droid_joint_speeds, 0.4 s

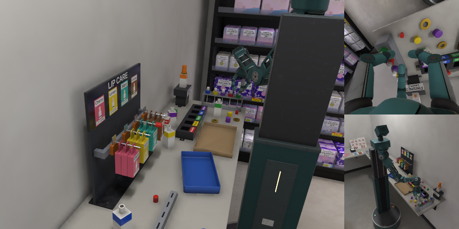R joints -33 29 81 -37 -97 -104, 523 216 163, 6 11 -99, -64 76 4, 36, tips 0 -26 152, 23 13 152, -23 13 152. Torso joints 832. Base. Camera -1165 176 708, 88 24 -41, 28 -96 5

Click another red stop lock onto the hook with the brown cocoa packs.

[0.04, -0.02, -0.39, 0.02, 0.35, 0.22, 0.76, 0.000, 0.000, 0.000, 0.000, 0.000, 0.000, 0.000, 0.000, 0.000, 0.000, 0.000, 0.000, 0.000]
